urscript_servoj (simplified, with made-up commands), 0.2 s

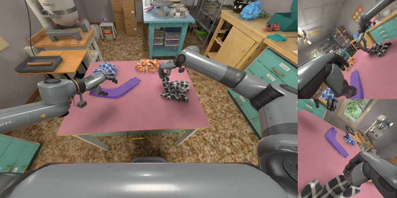R joints 57 54 -56 95 87 -52 -17, 637 -100 234, 3 4 -100, 47 88 5, 0, tips 17 45 121, 24 56 124, 6 56 123, -13 52 121. L joints -29 101 2 135 1 -7 82, 479 205 305, 34 -24 -91, -75 51 -42, 62, tips 17 -8 123, 27 -86 124, 6 -86 125, -16 -86 121. Torso joints 635. Base. Head 0 54. Camera 123 0 696, 58 0 -81, 0 -100 0
right: servoj([1.0011, 0.9469, -0.9785, 1.6515, 1.5241, -0.9104, -0.3019])
right: rq_move(255)
right: set_thumb([0.017, 0.045, 0.121])
right: set_index([0.024, 0.056, 0.124])
right: set_middle([0.006, 0.056, 0.123])
right: set_ring([-0.013, 0.052, 0.121])
left: servoj([-0.5103, 1.7679, 0.0342, 2.3645, 0.0185, -0.1224, 1.4386])
left: rq_move(90)
left: set_thumb([0.017, -0.008, 0.123])
left: set_index([0.027, -0.086, 0.124])
left: set_middle([0.006, -0.086, 0.125])
left: set_ring([-0.016, -0.086, 0.121])
set_torso([0.635])
set_base([0.000, 0.000, 0.0000])
set_head([-0.0009, 0.9495])

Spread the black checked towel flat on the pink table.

right: servoj([0.9918, 1.0210, -0.9338, 1.7347, 1.5288, -0.9161, -0.2330])
right: set_thumb([0.021, 0.068, 0.108])
right: set_index([0.023, 0.038, 0.116])
right: set_middle([0.006, 0.049, 0.120])
left: servoj([-0.5145, 1.7691, 0.0395, 2.3652, 0.0194, -0.1233, 1.4392])
left: rq_move(89)
left: set_index([0.027, -0.087, 0.124])
set_base([0.000, 0.000, 0.0002])
